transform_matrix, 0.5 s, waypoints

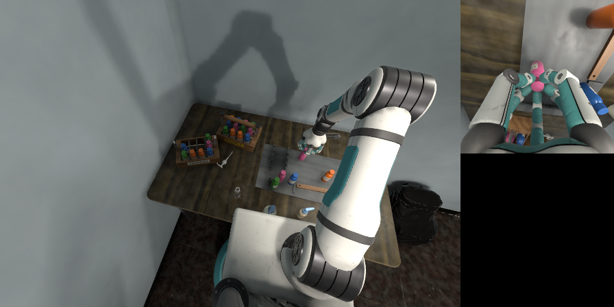R 599 -85 107, 0 0 -100, -69 73 0, 22, tips 0 -19 146, 19 -6 147, 11 15 147, -11 15 146, -17 -6 147. Base. Camera 10 200 923, 51 10 -86, 20 -98 0
matrix: -0.726 -0.687 -0.002 0.599 -0.687 0.726 -0.001 -0.085 0.002 0.001 -1.000 0.107; gripper: 0.022; thumb: 0.000 -0.019 0.146; index: 0.019 -0.006 0.147; middle: 0.011 0.015 0.147; ring: -0.011 0.015 0.146; little: -0.017 -0.006 0.147
base: 0.000 0.000 0.000

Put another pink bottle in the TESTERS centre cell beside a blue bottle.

gripper: 0.003; thumb: 0.000 -0.005 0.139; index: 0.000 0.000 0.136; middle: -0.001 -0.002 0.136; ring: 0.000 0.000 0.136; little: 0.002 0.001 0.135
